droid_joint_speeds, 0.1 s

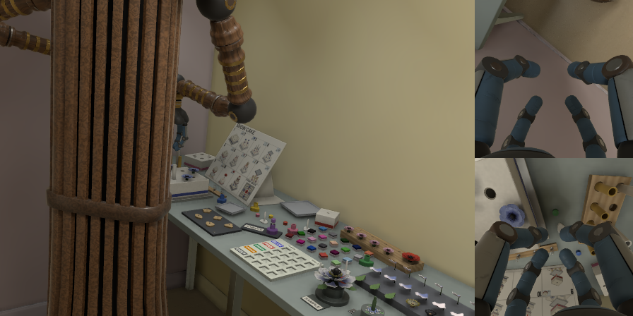R joints 28 33 -81 96 32 -100 71, 564 16 165, 1 0 -100, 97 -23 1, 31, tips 0 -25 179, 25 0 179, 0 25 179, -25 0 179. L joints 88 73 -117 123 60 -78 82, 456 424 242, 0 0 -100, -77 -64 0, 60, tips 0 40 179, 40 0 179, 0 -40 178, -39 0 179. Torso joints 626. Base. Camera -1518 -606 709, 96 15 -25, 18 -98 10

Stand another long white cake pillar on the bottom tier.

[-0.11, 0.07, 0.11, -0.11, 0.05, 0.02, -0.03, 0.84, 0.000, 0.000, 0.000, 0.000, 0.000, 0.000, 0.000, 0.000, 0.000, 0.000, 0.000, 0.000, 0.00, 0.00, 0.00, 0.00, 0.00, 0.00, 0.00, 0.69, 0.000, 0.000, 0.000, 0.000, 0.000, 0.000, 0.000, 0.000, 0.000, 0.000, 0.000, 0.000, 0.000, 0.000, 0.000, 0.00]
